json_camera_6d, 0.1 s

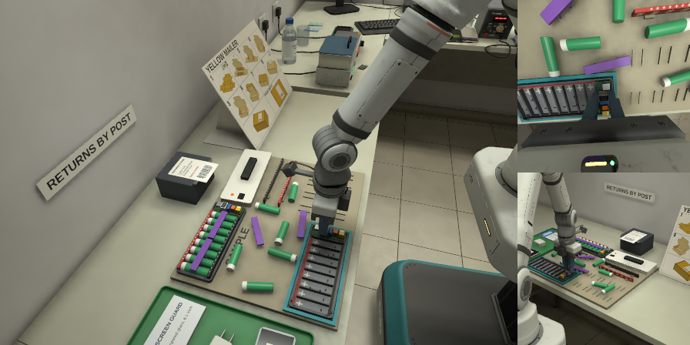R 150 121 769, 5 74 67, 33 -64 69, 19. Base. Camera 1408, -5 -75 -66
{"arm": {"position": [0.150, 0.121, 0.769], "rotation": [-0.942, -0.187, 0.279, 0.332, -0.641, 0.692], "gripper": 0.019}, "base": [0.000, 0.000, 0.000]}

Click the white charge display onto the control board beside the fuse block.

{"arm": {"position": [0.150, 0.123, 0.771], "rotation": [-0.942, -0.187, 0.278, 0.331, -0.641, 0.692], "gripper": 0.010}, "base": [0.000, 0.000, 0.000]}
